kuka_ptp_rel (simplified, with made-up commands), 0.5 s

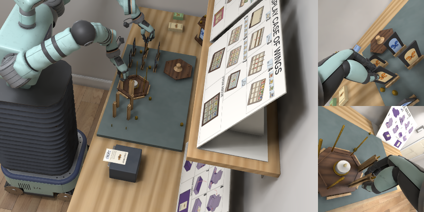R joints 137 16 -117 99 126 -85 169, 450 24 930, -2 3 -100, 70 -72 -4, 11, tips 12 26 104, 21 52 106, 6 46 104. L joints 97 88 -93 117 80 -57 75, 534 296 942, 0 0 -100, -100 7 0, 0, tips 13 -32 105, 21 -43 106, 5 -45 105. Torso joints 203. Base. Camera 636 -1214 2199, 0 65 -76, 99 10 9

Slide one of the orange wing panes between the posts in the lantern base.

R: PTP_REL {A1 0.20, A2 0.32, A3 0.00, A4 0.40, A5 0.06, A6 0.02, A7 -0.01}
R: GRIP(30.1)
R: SET_thumb({thumb_x 1.1, thumb_y -8.5, thumb_z 0.2})
R: SET_index({index_x 0.2, index_y 9.1, index_z 0.2})
R: SET_middle({middle_x 0.0, middle_y 14.3, middle_z 1.0})
L: PTP_REL {A1 6.86, A2 -2.57, A3 9.82, A4 -4.09, A5 34.79, A6 -0.54, A7 -45.36}
